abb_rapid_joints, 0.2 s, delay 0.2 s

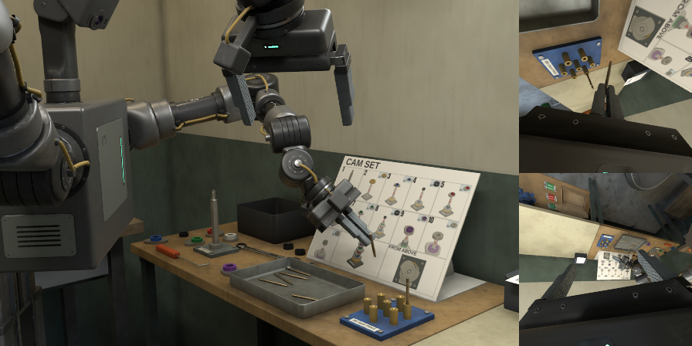R joints -3 131 15 94 -53 66 68, 445 -428 453, 21 53 -82, -93 37 0, 110. L joints 103 22 -112 109 -46 -35 99, 632 71 154, 68 -28 -68, 72 42 55, 5. Torso joints 725. Base. Camera 384 -1127 502, 2 99 -17, 100 -3 -3
T_ROB_R: MoveAbsJ [-2.9,130.8,15.3,94.4,-52.6,65.9,68.0], vmax, fine, tool0;
T_ROB_R: g_MoveTo 110.0;
T_ROB_L: MoveAbsJ [103.3,21.7,-112.0,108.7,-46.5,-35.0,98.5], vmax, fine, tool0;
T_ROB_L: g_MoveTo 4.6;
Set_torso [724.8];
Set_base [0.0,0.0,0.0];

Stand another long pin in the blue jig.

T_ROB_R: MoveAbsJ [-2.9,130.7,15.4,94.6,-52.6,65.8,68.0], vmax, fine, tool0;
T_ROB_L: MoveAbsJ [89.6,24.8,-104.4,98.5,-25.0,-34.4,106.8], vmax, fine, tool0;
T_ROB_L: g_MoveTo 0.0;
Set_torso [725.9];
